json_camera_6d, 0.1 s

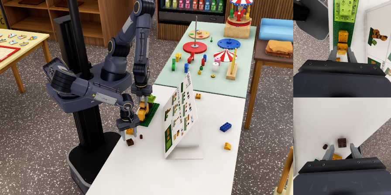R -90 205 1551, 4 81 58, -91 27 -32, 52. L -23 33 1679, 4 81 59, 94 17 -31, 31. Base. Camera 1118, -5 -81 -58
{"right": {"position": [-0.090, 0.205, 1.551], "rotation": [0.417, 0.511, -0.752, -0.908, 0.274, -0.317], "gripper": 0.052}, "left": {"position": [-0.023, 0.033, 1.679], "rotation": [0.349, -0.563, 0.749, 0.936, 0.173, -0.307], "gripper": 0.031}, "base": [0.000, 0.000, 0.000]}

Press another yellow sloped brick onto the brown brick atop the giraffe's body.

{"right": {"position": [-0.090, 0.205, 1.551], "rotation": [0.417, 0.511, -0.752, -0.908, 0.273, -0.318], "gripper": 0.052}, "left": {"position": [-0.023, 0.038, 1.683], "rotation": [0.346, -0.560, 0.752, 0.937, 0.165, -0.308], "gripper": 0.021}, "base": [0.000, 0.000, 0.000]}
